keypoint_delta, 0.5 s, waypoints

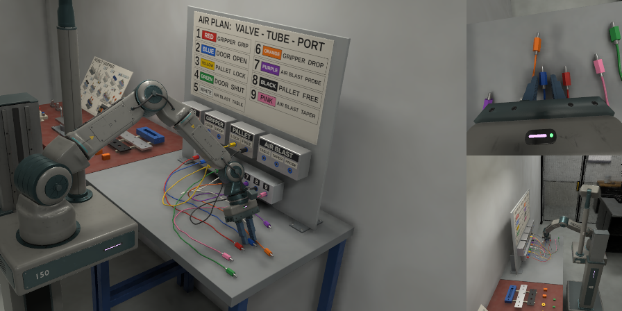R 117 820 1221, 33 87 -38, -76 0 -65, 26. Base. Camera 1686, 3 40 92, 100 -8 0

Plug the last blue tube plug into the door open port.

R499501500481500483520500517 B499500500
